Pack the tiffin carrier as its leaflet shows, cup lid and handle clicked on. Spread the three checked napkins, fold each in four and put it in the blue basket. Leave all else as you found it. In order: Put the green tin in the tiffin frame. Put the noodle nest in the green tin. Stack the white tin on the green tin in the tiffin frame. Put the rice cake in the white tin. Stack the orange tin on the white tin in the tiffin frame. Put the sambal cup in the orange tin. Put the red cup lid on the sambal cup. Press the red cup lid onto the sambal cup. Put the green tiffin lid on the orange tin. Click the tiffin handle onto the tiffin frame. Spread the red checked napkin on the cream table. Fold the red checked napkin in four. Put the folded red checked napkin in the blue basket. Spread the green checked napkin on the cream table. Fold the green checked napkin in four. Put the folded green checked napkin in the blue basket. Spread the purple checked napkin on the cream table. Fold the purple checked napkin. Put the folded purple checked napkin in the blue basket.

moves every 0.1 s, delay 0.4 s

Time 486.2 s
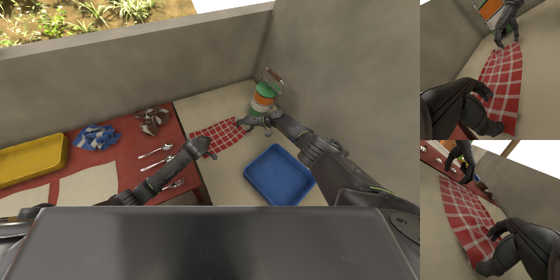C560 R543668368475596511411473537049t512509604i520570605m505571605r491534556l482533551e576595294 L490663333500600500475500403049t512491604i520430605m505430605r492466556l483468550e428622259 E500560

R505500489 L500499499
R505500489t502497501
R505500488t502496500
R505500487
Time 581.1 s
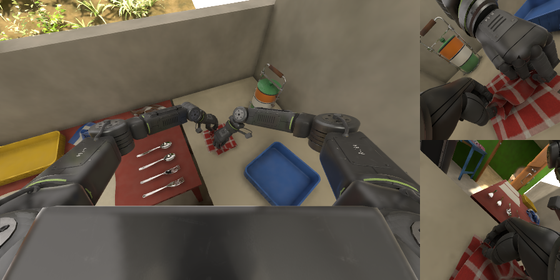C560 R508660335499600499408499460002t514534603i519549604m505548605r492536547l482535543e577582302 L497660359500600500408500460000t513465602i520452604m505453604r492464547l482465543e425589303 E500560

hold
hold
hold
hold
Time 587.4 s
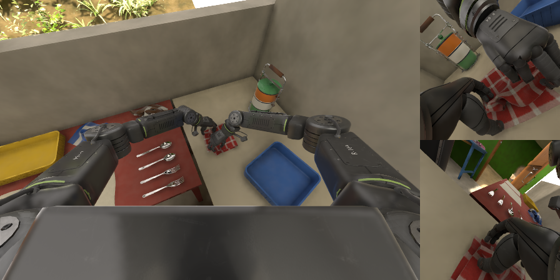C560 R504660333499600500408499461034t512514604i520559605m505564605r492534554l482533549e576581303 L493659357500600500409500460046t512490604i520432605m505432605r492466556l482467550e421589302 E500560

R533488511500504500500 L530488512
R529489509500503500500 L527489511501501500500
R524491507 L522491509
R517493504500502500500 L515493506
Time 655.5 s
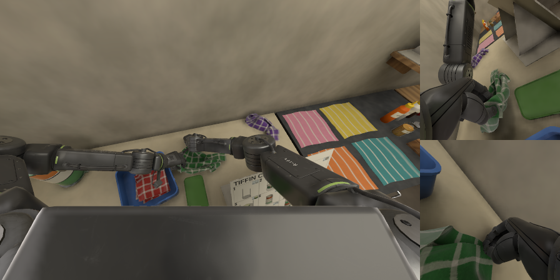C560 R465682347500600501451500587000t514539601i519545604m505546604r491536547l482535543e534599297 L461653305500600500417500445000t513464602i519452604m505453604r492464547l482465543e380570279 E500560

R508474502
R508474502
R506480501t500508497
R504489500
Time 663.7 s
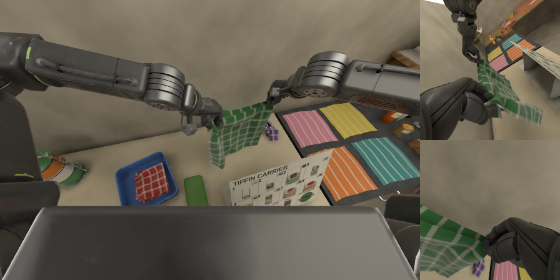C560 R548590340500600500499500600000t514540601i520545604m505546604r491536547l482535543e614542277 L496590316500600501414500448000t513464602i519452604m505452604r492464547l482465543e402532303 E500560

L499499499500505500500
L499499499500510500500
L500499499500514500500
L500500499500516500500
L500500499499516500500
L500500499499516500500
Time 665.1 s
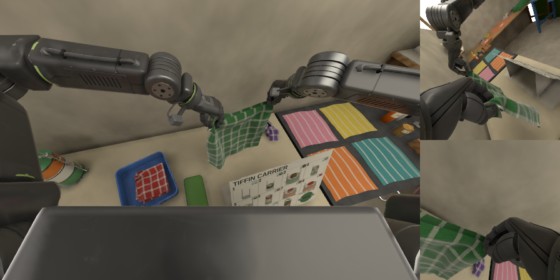C560 R548590340500600500499500600000t514540601i520546604m505546604r491536547l482535543e614542277 L496590316500600500401500485000t513464602i519452604m505452604r492464547l482465543e400535303 E500560

L500499498500511500500
hold
hold
hold
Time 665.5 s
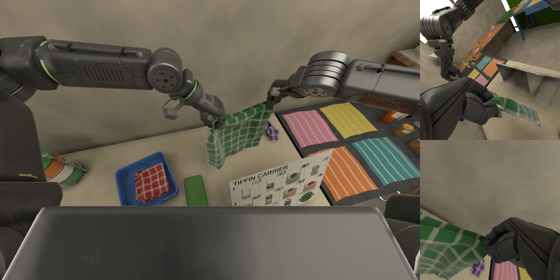C560 R548590340500600500499500600000t514540601i520546604m505546604r491536547l482535543e614542276 L496590317500600500400500504000t513464602i519452604m505452604r492464547l482465543e402537304 E500560

L499500499
hold
hold
hold
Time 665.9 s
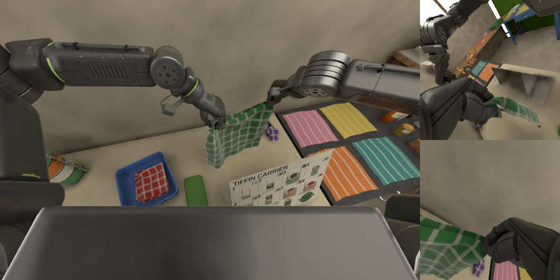C560 R548590340500600500499500600000t514540601i520546604m505546604r491536547l482535543e614542276 L497590316500600500401500511000t513464602i519452604m505452604r492464547l482465543e402538304 E500560

hold
B500500504
B499501514
B497502527
B496504540
B495505551
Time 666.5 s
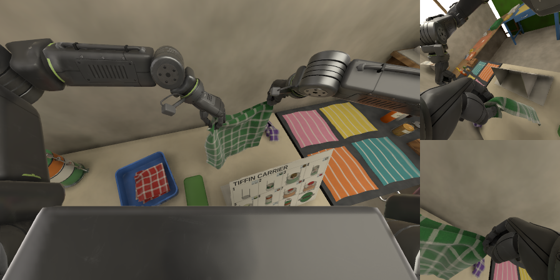C560 R548590340500600500499500600000t514540601i520546604m505546604r491536547l482535543e614542277 L497590316500600500401500511000t513464602i519452604m505452604r492464547l482465543e402538304 E500560

B495505561
B494505568
B493506573
B493507577
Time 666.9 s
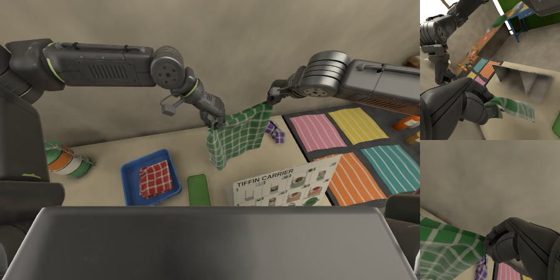C560 R548590340500600500499500600000t514540601i520546604m505546604r491536547l482535543e612542279 L496590316499600500401499511000t513464602i519452604m505452604r492464547l482465543e399538302 E500560

B493506578
B493506577
B493506573
B494506567
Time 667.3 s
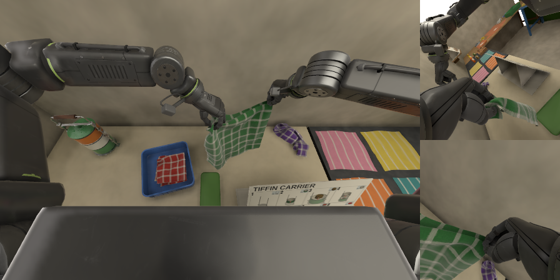C560 R548590340500600500499500600000t514540601i520546604m505546604r491536547l482535543e612542279 L496590316500600500401500511000t513464602i519452604m505452604r492464547l482465543e399538301 E500560

B494505559
B495504549
B497503538
B498502526
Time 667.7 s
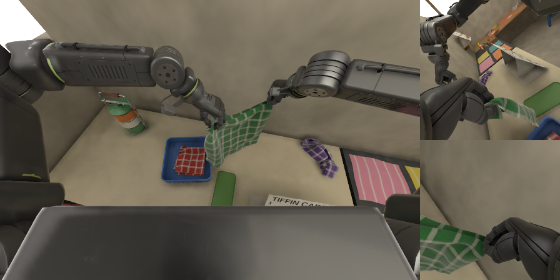C560 R549590340500600500499500600000t514540601i520546604m505546604r491536547l482535543e613542279 L497590316500600500401500511000t513464602i519452604m505452604r492464547l482465543e400538302 E500560

B499501513
B500501507
B500502512
B501503524
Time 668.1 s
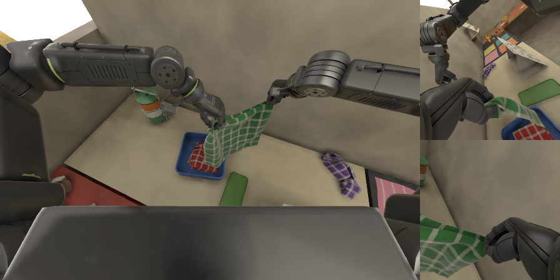C560 R549590340500600500499500600000t514540601i520546604m505546604r491536547l482535543e614542278 L497590317500600500401500511000t513464602i519452604m505452604r492464547l482465543e402538304 E500560

B501505537
R496499499500500500500 B501507548
B501508557
B502509565
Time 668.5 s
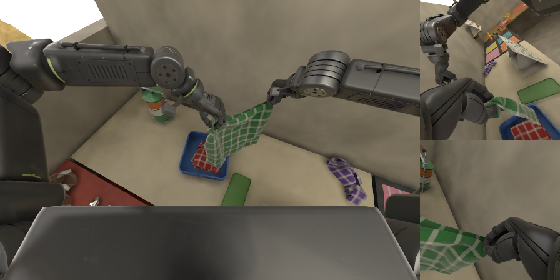C560 R548590340500600500499500600000t514540601i520546604m505546604r491536547l482535543e612542278 L496590316499600500401499511000t513464602i519452604m505452604r492464547l482465543e400538303 E500560

R500499498 B502510571
B502510576
B501510579
B501511579
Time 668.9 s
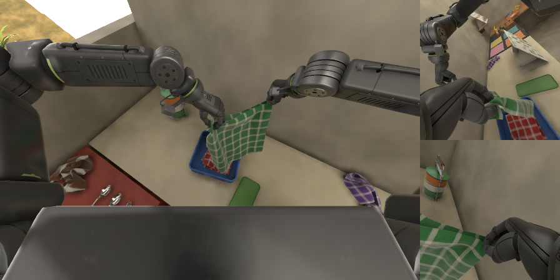C560 R548590340500600500499500600000t514540601i520546604m505546604r491536547l482535543e612542280 L496590316500600500401500511000t513464602i519452604m505452604r492464547l482465543e399538302 E500560

B502511578
B502510574
B501509569
B501508562
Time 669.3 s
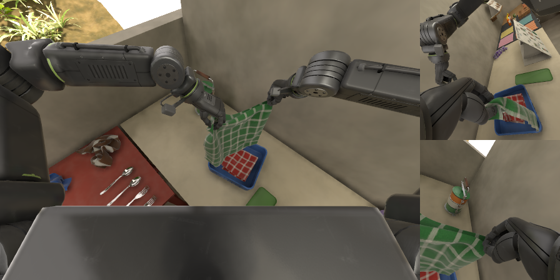C560 R548590340500600500499500600000t514540601i520546604m505546604r491536547l482535543e612542279 L496590316500600500401500511000t513464602i519452604m505453604r492464547l482465543e399538301 E500560

B502507554
B501506544
B501505534
B501503522
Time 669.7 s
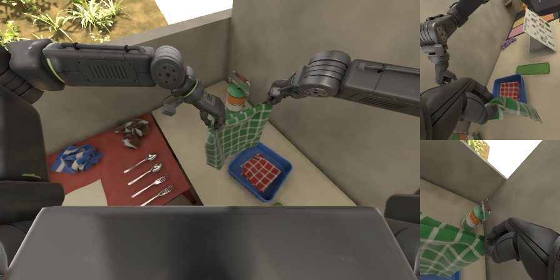C560 R549590340500600500499500600000t514540601i520546604m505546604r491536547l482535543e613542278 L497590316500600500401500511000t513464602i519452604m505453604r492464547l482465543e400538302 E500560

B501501510
hold
hold
hold
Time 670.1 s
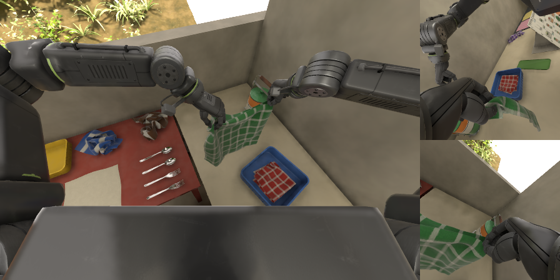C560 R549590340500600500499500600000t514540601i520545604m505546604r491536547l482535543e614542277 L497590316500600500401500511000t513464602i519452604m505453604r492464547l482465543e402538304 E500560

hold
hold
hold
hold
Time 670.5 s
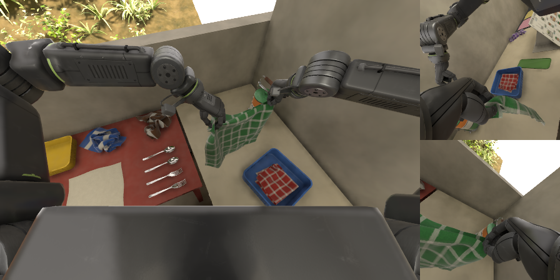C560 R548590340500600500499500600000t514540601i520545604m505546604r491536547l482535543e614542276 L496590316500600500401500511000t513464602i519452604m505453604r492464547l482465543e402538304 E500560

hold
hold
hold
hold
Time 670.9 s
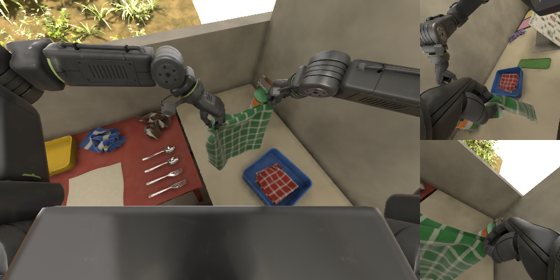C560 R549590340500600500499500600000t514540601i520545604m505546604r491536547l482535543e614542276 L497590316500600500401500511000t513464602i519452604m505453604r492464547l482465543e402538304 E500560

hold
hold
hold
hold
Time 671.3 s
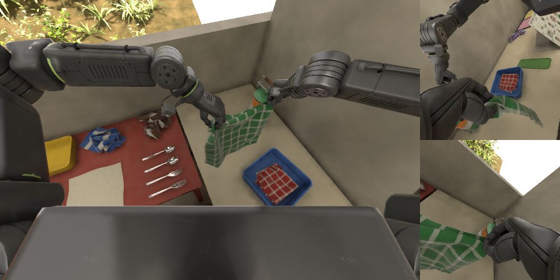C560 R549590340500600500499500600000t514540601i520545604m505546604r491536547l482535543e614542276 L497590316500600500401500511000t513464602i519452604m505453604r492464547l482465543e402538304 E500560

hold
hold
hold
hold
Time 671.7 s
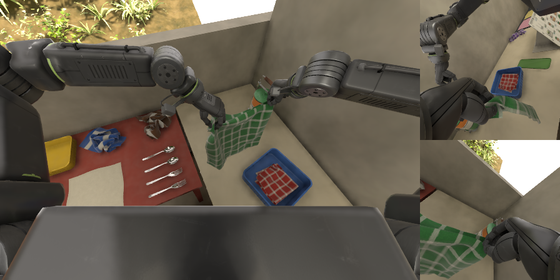C560 R549590340500600500499500600000t514540601i520545604m505546604r491536547l482535543e614542276 L497590316500600500401500511000t513464602i519452604m505453604r492464547l482465543e402538304 E500560

hold
hold
hold
hold
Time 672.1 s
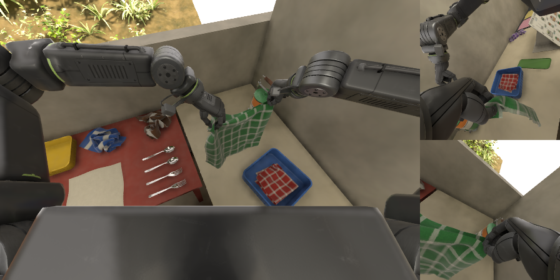C560 R549590340500600500499500600000t514540601i520545604m505546604r491536547l482535543e614542276 L497590316500600500401500511000t513464602i519452604m505453604r492464547l482465543e402538304 E500560

R499501499 L499501499
R499507499e499507501 L499507499e500508500
R499515499e499516501 L499516499e500517500
R499524499e500526501 L499525499e500527500
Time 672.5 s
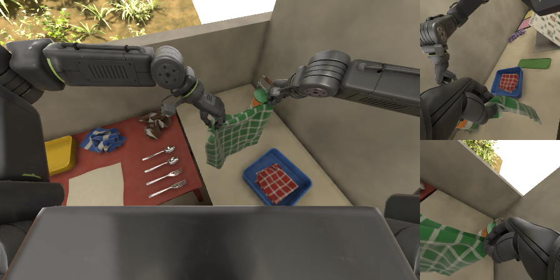C560 R549590340500600500499500600000t514540601i520545604m505546604r491536547l482535543e614542276 L497590316500600500401500511000t513464602i519452604m505453604r492464547l482465543e402538304 E500560

R500530499e500531501 L500531499e501531501
R500533499e500531501 L500533498e501532501
R500533498e500531501 L500532498e501532501
R499530498e499529501 L499529498e500530501
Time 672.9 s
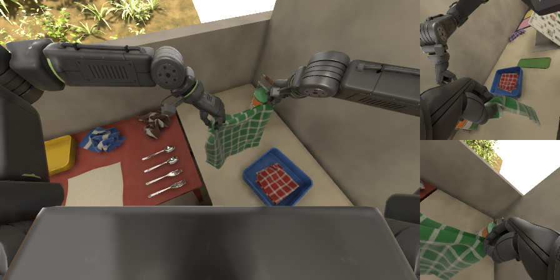C560 R548590340500600500499500600000t514540601i520545604m505546604r491536547l482535543e614543277 L496590317500600500401500511000t513464602i519452604m505453604r492464547l482465543e402539305 E500560

R499524498e499526501 L499524499e500526500
R499516499e499521501 L499517499e500521500
hold
hold
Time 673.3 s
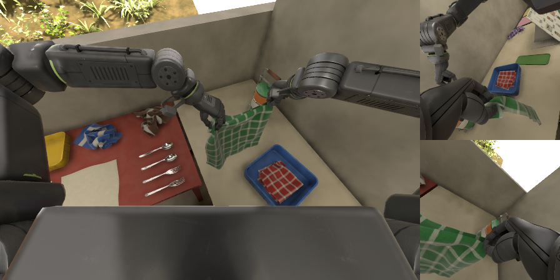C560 R549592340500600500499500600000t514540601i520545604m505546604r491536547l482535543e614544276 L497592316500600500401500511000t513464602i519452604m505453604r492464547l482465543e402540305 E500560

hold
hold
hold
hold
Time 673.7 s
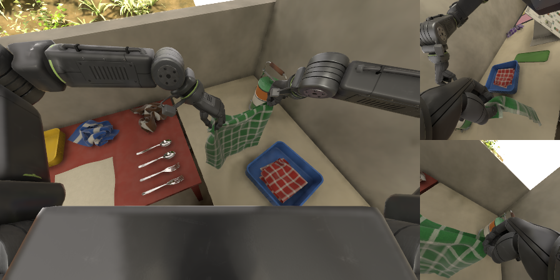C560 R549590340500600500499500600000t514540601i520545604m505546604r491536547l482535543e614542276 L497590316500600500401500511000t513464602i519452604m505453604r492464547l482465543e402538304 E500560

R499505501 L500506501
R499510504 L500512502
R500514506 L500517504
R500514507501500500500 L501518505500499499500
R499515506501501500500 L501519505
R499514507 L500519505
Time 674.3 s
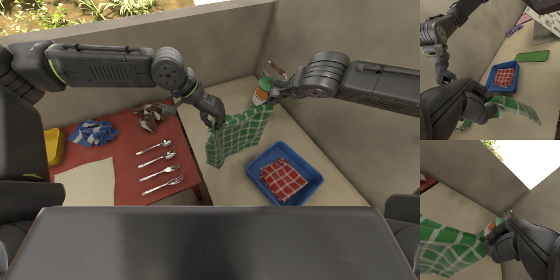C560 R549591340500600500499500600000t514540601i520545604m505546604r491536547l482535543e614543277 L497591317500600500401500511000t513464602i519452604m505453604r492464547l482465543e402539305 E500560

R497516508 L498519507
R495516511 L496519510
R494517513 L494519513
R493517514 L493519513
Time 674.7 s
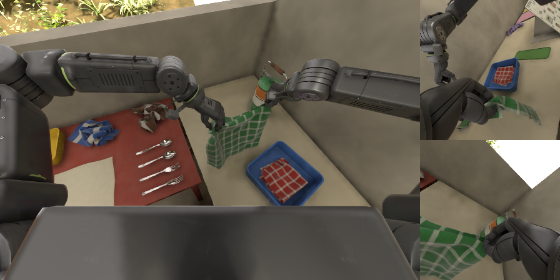C560 R549596343500600500499500600000t514540601i520545604m505546604r491536547l482535543e613545279 L497598319500600500401500510000t513464602i519452604m505453604r492464547l482465543e403543306 E500560

R493517514 L493519514
R493517514 L493519513e501510501
R493517514e490504514 L493519513
R493517514 L493518513
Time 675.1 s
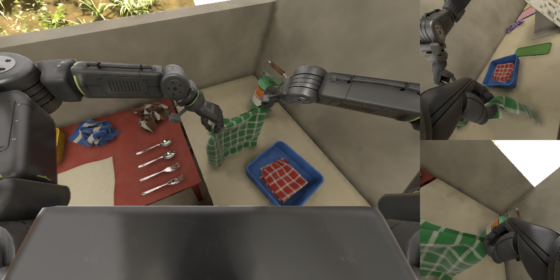C560 R547602347500600500500500600000t514540601i520545604m505546604r491536547l482535543e611547283 L496604323500600500401500510000t513464602i519452604m505453604r492464547l482465543e403548306 E500560

R493516515 L493517514501499500500
R493516515 L493517515501498500500
R492516516 L493516515501497500500
R492516516 L493516515500497500500
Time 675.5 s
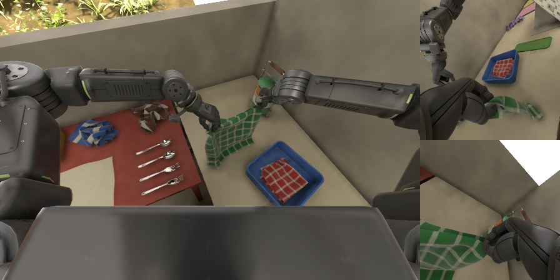C560 R545608352500600500500500600000t514540601i520545604m505546604r491536547l482535543e607548287 L494610327500600500401500510000t514464602i519452604m505453604r492464547l482465543e403550306 E500560

R492516516 L493516515500497500500
R492516516 L493516515500497500500
R492515516 L493516515500497500500
R493516516 L493516515501497500500
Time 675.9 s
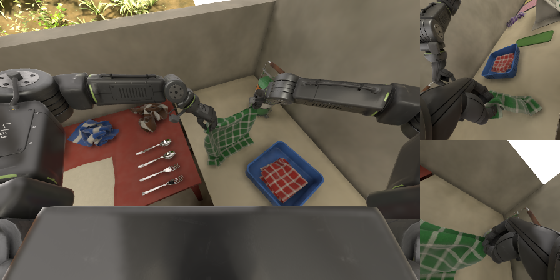C560 R543614358500600500500500600000t514540601i520545604m505546604r491536547l482535543e603551292 L492617333500600500400500508000t514464602i519452604m505453604r492464547l482465543e404554306 E500560

R493515516 L493516515501497500500
R493516516 L493516515501497500500
R492516515 L493516514500496500500
R492516516e482508513 L493516515500496500500
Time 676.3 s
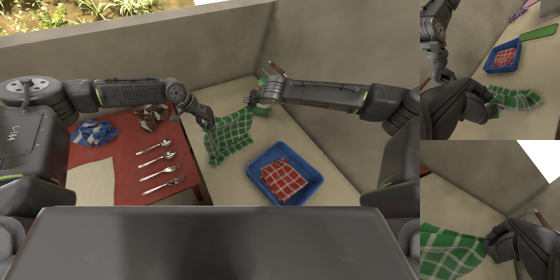C560 R540619363500600500500500600000t514540601i520545604m505546604r491536547l482535543e599554296 L490622338501600500400501505000t514464602i519452604m505453604r492464547l482465543e405558306 E500560

R492516517e481508513 L492517516500495500500
R492516518e480509513 L491517518501494500500
R491517519e479509513 L491517518501493500500
R491518519 L492516518501493500500e508509503
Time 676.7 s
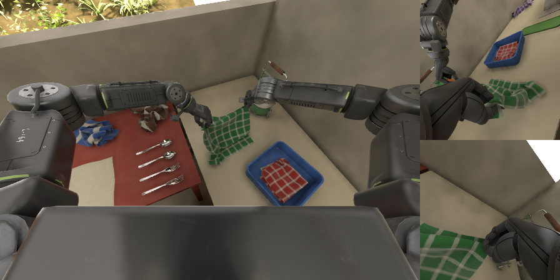C560 R538625369500600500500500600000t514540601i520545604m505546604r491536547l482535543e594557300 L487628343501600500400501501000t514464602i519452604m505453604r492464547l482465543e406562306 E500560

R491518519 L492516518500493500500
R492517519 L492517518500493500500
R492517519 L491518518500492500500
R492516518 L492516518501493500500
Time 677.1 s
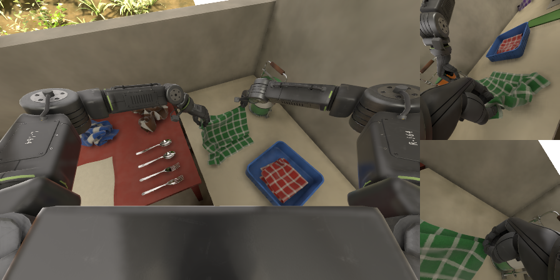C560 R536630375500600500500500600000t514540601i520545604m505546604r491536547l482535543e587559304 L485633350501600500400501494000t514464602i519452604m505453604r492464547l482465543e407565306 E500560

R494512512 L494511512501495500500
L497505506
R499501501
hold
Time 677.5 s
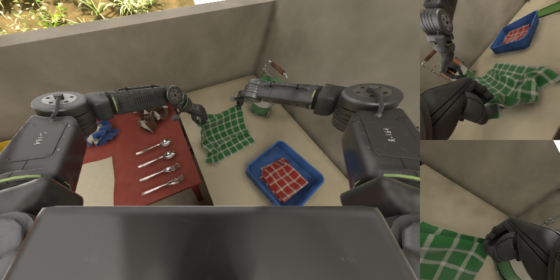C560 R533637382500600500500500600000t514540601i520545604m505546604r491536547l482535543e580563307 L482639356501600500401501486000t514464602i519452604m505453604r492464547l482465543e410569306 E500560

hold
hold
hold
hold
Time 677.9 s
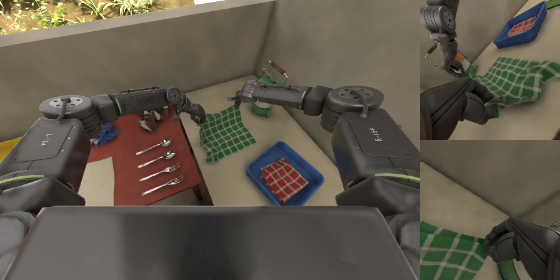C560 R532639385500600501500499600000t514540601i520545604m505546604r491536547l482535543e577565308 L481641359501600500402501483000t514464602i519452604m505453604r492464547l482465543e411570306 E500560

R502493493 L502493494500495501500
R505487487 L504486489500490501500
R507482483 L506480485499486501500
R508480482 L507478483499485500500e490470501
R508480482 L507477483499485500500e493467502
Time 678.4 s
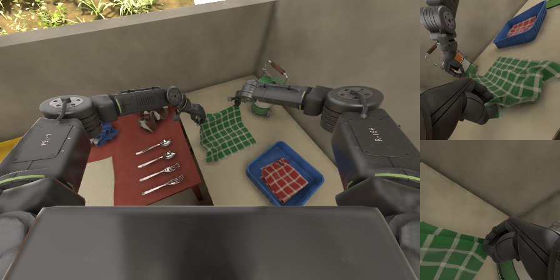C560 R532639384500600501500499600000t514540601i520545604m505546604r491536547l482535543e578564308 L481641358501600501402501482000t514464602i519452604m505453604r492464547l482465543e410569306 E500560

R507481482 L507478483500485500500
R507481482 L507478483500485500500
R507480482 L507478482499485500500
R507480482 L507478483499486499500
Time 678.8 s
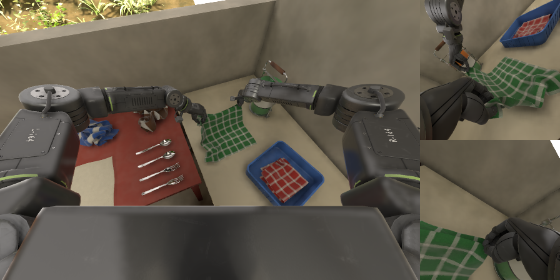C560 R534632379500600501500499600000t514540601i520545604m505546604r491536547l482535543e585561305 L483634354500600500406500466000t514464602i519452604m505453604r492464547l482465543e407559307 E500560

R506480483 L506478483499487499500
R506481484e512486493 L506479484500487500500
R506481484e512487492 L506479485500487500500
R506481484 L506479485500488500500
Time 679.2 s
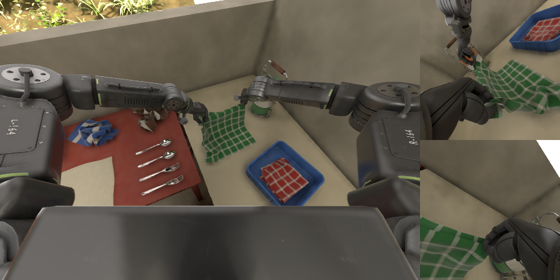C560 R537626374500600501500499600000t514540601i520545604m505546604r491536547l482535543e591557302 L485627349500600500413499450000t514464602i519452604m505453604r492464547l482465543e405550307 E500560

R506481484 L505479485500488500500
R506481484 L505479485500488500500
R506481484 L505479485500488500500
R506481484 L505479485500488500500
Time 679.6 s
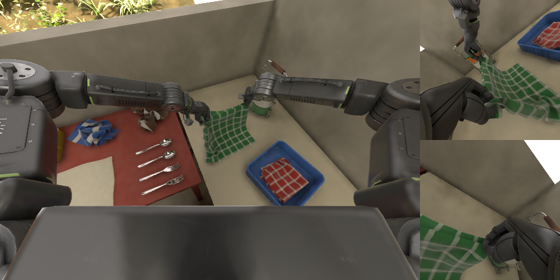C560 R539620369500600501500499600000t514540601i520545604m505546604r491536547l482535543e596553299 L487620344500600500421500438000t514464602i519452604m505453604r492464547l482465543e403549306 E500560

R506481484 L506479485500488500500
R506481484 L506479485500488500500
R506481485 L506480485500489500500m499507497
R504487489 L503486489500492500500
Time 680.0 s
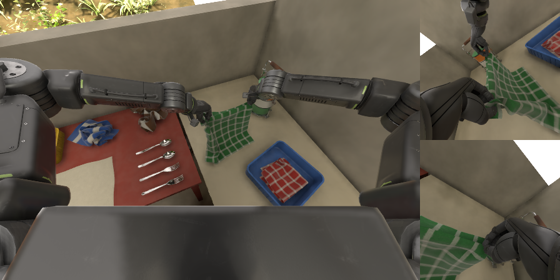C560 R541614364500600501500499600000t514540601i520545604m505546604r491536547l482535543e600551295 L489613339500600500431500428000t514464602i519452604m505452604r492464547l482465543e402547305 E500560

R502493494
hold
L499499499
hold
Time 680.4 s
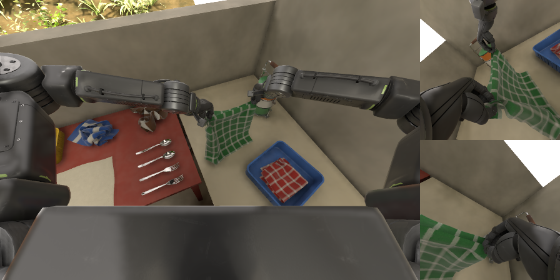C560 R543608359500600501500499600000t514539601i520545604m505546604r491536547l482535543e603548292 L491607335500600500441500419000t513464602i519452604m505452605r492464547l482465543e404545306 E500560

hold
hold
hold
hold
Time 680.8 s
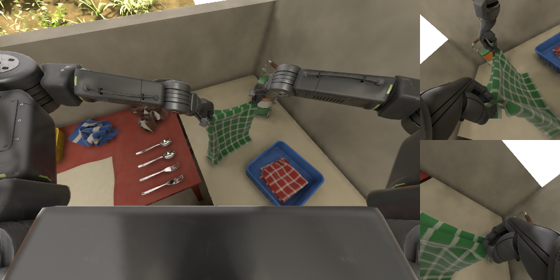C560 R543608359500600501500499600000t514539601i520545604m505546604r491536547l482535543e604548291 L491607335500600500442500419000t513464602i519452604m505452605r492464547l482465543e404545306 E500560

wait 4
R496503501 L496504500500499500500e498499499
R492507503501500499500e493501508 L493509502
R488510504 L490513503500498500500
R487511504 L489513504500498500500
R487511504 L488514504500498500500
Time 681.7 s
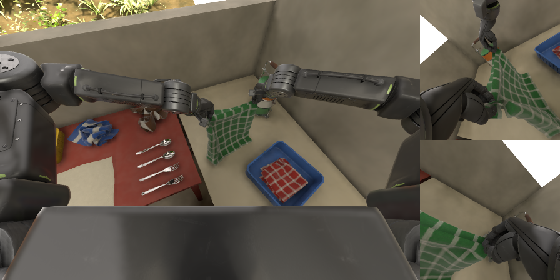C560 R542608359500600501500499600000t514539601i520545604m505546604r491536547l482535543e604548291 L491607335500600500442500419000t513464602i519452604m505452605r492464547l482465543e404545306 E500560

R488511505 L489514504500498500500
R490512507 L491515506
R493513511 L494516509500498500500
R495514512 L495516512
